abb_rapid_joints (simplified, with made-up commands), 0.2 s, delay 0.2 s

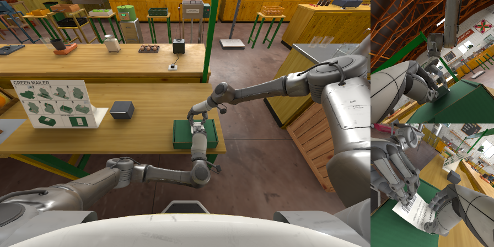R joints 82 48 -111 86 -31 29 104, 583 -70 897, -7 2 -100, 7 100 2, 39, tips 14 23 134, 25 79 136, 6 78 135, -11 79 131. L joints 32 13 -88 99 -59 -95 95, 498 -79 917, 81 -2 -59, -59 1 -81, 0, tips 17 -42 134, 25 -58 136, 7 -58 135, -11 -64 131. Torso joints 771. Base. Head 0 52. Camera 129 -1 1463, 62 0 -78, 0 -100 0
T_ROB_R: MoveAbsJ [81.7,47.8,-111.4,86.1,-31.5,29.4,104.3], v10, fine, tool0;
T_ROB_R: g_MoveTo 39.3;
T_ROB_R: Set_thumb [14.0,22.7,134.3];
T_ROB_R: Set_index [24.7,78.5,135.8];
T_ROB_R: Set_middle [6.4,77.9,135.0];
T_ROB_R: Set_ring [-11.2,79.2,131.3];
T_ROB_L: MoveAbsJ [32.4,12.8,-88.2,99.3,-59.4,-94.7,94.5], v10, fine, tool0;
T_ROB_L: g_MoveTo 0.0;
T_ROB_L: Set_thumb [17.2,-42.4,134.4];
T_ROB_L: Set_index [24.6,-58.0,135.8];
T_ROB_L: Set_middle [6.9,-58.4,135.4];
T_ROB_L: Set_ring [-11.2,-63.9,130.7];
Set_torso [771.1];
Set_base [0.0,0.0,0.0];
Set_head [0.0,51.5];

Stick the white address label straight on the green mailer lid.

T_ROB_R: MoveAbsJ [81.2,47.6,-111.3,85.6,-31.4,29.6,103.9], v20, fine, tool0;
T_ROB_R: g_MoveTo 39.2;
T_ROB_R: Set_thumb [14.0,23.5,134.8];
T_ROB_R: Set_middle [6.4,80.0,136.7];
T_ROB_R: Set_ring [-11.2,79.1,131.3];
T_ROB_L: MoveAbsJ [31.6,11.4,-81.1,107.5,-43.4,-95.3,83.6], v200, fine, tool0;
T_ROB_L: g_MoveTo 25.7;
T_ROB_L: Set_thumb [14.7,-26.7,133.8];
T_ROB_L: Set_index [24.6,-69.6,135.7];
T_ROB_L: Set_middle [6.9,-69.8,135.3];
T_ROB_L: Set_ring [-11.2,-76.0,131.7];
Set_head [0.1,51.5];
